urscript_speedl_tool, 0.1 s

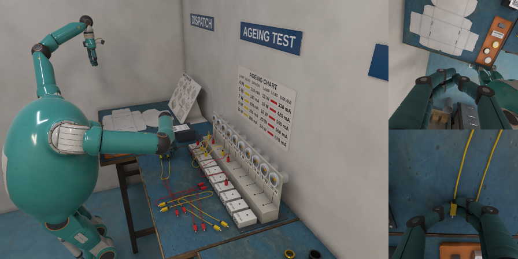R -175 807 1283, -2 100 4, -91 0 -41, 8, tips 0 -13 145, 12 12 146, -12 12 146. L -618 357 1640, 0 100 0, 54 0 -84, 0, tips 0 6 145, 12 -3 146, -12 -3 146. Base. Camera 824, -2 45 89, 100 3 0

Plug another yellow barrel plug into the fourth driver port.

speedl(in_tool([0.004, -0.004, -0.010, 0.00, 0.00, 0.00]), a=5) # right
rq_move(255) # right
set_thumb([0.000, 0.014, -0.004]) # right
set_index([0.000, 0.000, 0.000]) # right
set_middle([0.000, 0.000, 0.000]) # right
speedl(in_tool([0.000, 0.000, 0.000, 0.00, 0.00, 0.00]), a=5) # left
rq_move(254) # left
set_thumb([0.000, 0.000, 0.000]) # left
set_index([0.000, 0.000, 0.000]) # left
set_middle([0.000, 0.000, 0.000]) # left
set_base([0.000, 0.000, 0.00])
